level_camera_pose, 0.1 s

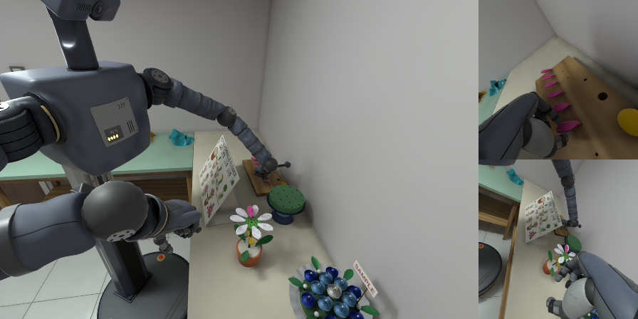R -119 398 297, 0 100 1, 38 0 92, 17, tips 15 24 124, 16 69 125, 6 43 74, -10 40 66, -21 39 60. L 177 750 977, 3 100 8, 20 7 -98, 5, tips 15 -33 124, 15 -62 126, 6 -44 71, -10 -40 63, -21 -39 57. Base. Camera 802, 2 53 85, 100 -5 0
R470600324500600501538500592017t500500500i500500500m500500500r500500500l500500500 L544687494503600508520507402005t500500500i500500500m500500500r500500500l500500500 B500500500

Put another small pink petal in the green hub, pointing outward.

R470600324500600501538499592017m500501499 L544685494503600508520507402001t500498499i500502499l500500501
